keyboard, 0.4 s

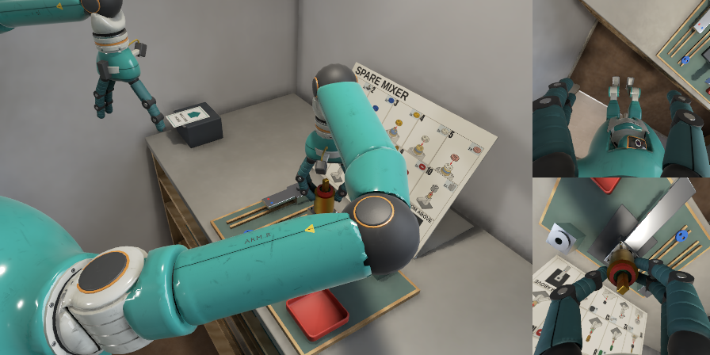R 105 550 638, 0 100 1, -96 0 27, 32, tips 0 -25 145, 12 25 146, -12 24 146. L -289 433 754, 0 100 0, 89 0 -45, 126, tips 0 75 145, 12 -74 147, -12 -74 147. Base. Camera 714, -2 62 78, 100 3 0

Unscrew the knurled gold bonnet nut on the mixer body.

R> w1 q50 x15
